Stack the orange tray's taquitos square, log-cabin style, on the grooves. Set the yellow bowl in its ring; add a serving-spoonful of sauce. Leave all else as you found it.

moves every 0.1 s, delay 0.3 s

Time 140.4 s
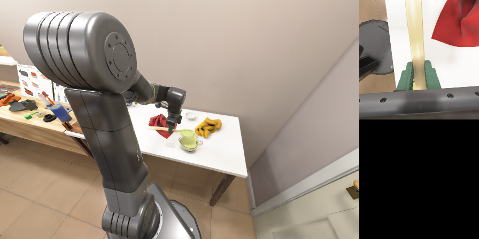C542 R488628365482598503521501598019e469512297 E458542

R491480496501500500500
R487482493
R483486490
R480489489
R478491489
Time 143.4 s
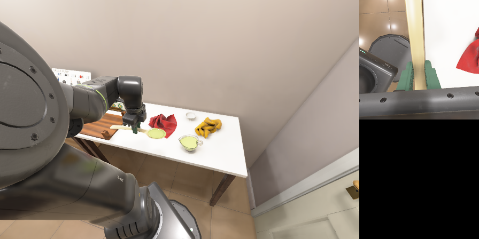C542 R450607346482598504521500598019e466509260 E458542

hold
hold
hold
hold
B498503500
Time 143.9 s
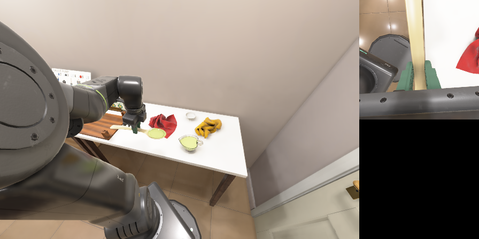C542 R450607346482598504521500598019e466509260 E458542

B494506500
B491511500
B487515500
B484519500
B481522500
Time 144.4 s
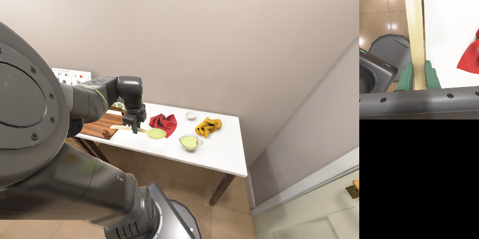C542 R450607346482598504521500598019e466509259 E458542

B478526500
B474530499
B471534499
B469537500
B467540500
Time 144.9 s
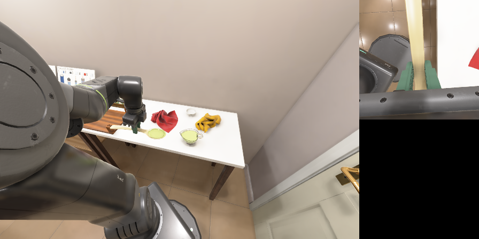C542 R450607346482598504521500598019e466509258 E458542

B464542500
B461545500
B459548500
B457550499
B456552499
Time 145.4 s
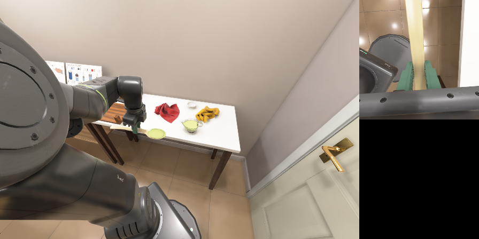C542 R450607346482598504521500598019e466509257 E458542

B454554499
B453555500
B452556500
B452557500
B451558499
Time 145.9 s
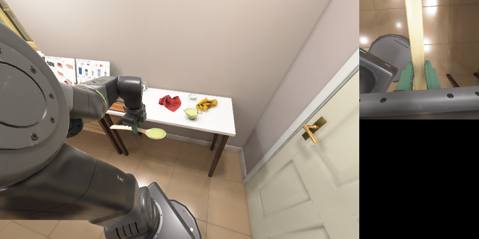C542 R450607346482598504521500598019e466509256 E458542

B450558499
B450558499
B451558500
B452558500
B452557500
